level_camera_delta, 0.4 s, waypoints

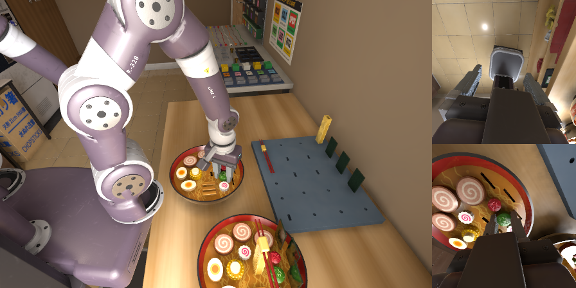R 8 512 427, 1 100 2, 91 0 -42, 30. L -441 490 598, 0 100 0, 99 0 -10, 94. Base. Camera 594, -2 67 75, 100 3 0

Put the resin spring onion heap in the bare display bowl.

R500503500500500500470 L500500500 B500500500
